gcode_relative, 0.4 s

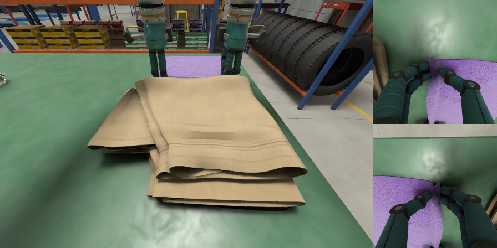R 638 -126 837, 7 3 -100, -100 -6 -7, 13, tips 0 -15 145, 12 17 146, -12 14 147. L 630 76 838, 7 -2 -100, 100 3 7, 14, tips 0 15 145, 12 -18 146, -12 -13 147. Base. Head 0 43. Camera 190 0 1039, 73 0 -68, 0 -100 0

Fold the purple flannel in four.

T1 G91 G1 X2.7 Y0.6 Z0.7 A0.4 B-1.5 C0.1 S0.0
T1 M100 (thumb) 0.0 6.1 -0.2
T1 M100 (index) 0.0 -4.6 0.6
T1 M100 (middle) 0.0 -4.7 -0.3
T2 G91 G1 X3.6 Y0.1 Z0.3 A0.1 B-1.5 C0.0 S0.0
T2 M100 (thumb) 0.0 -5.7 -0.8
T2 M100 (index) 0.0 4.0 -0.6
T2 M100 (middle) 0.0 6.0 -0.7
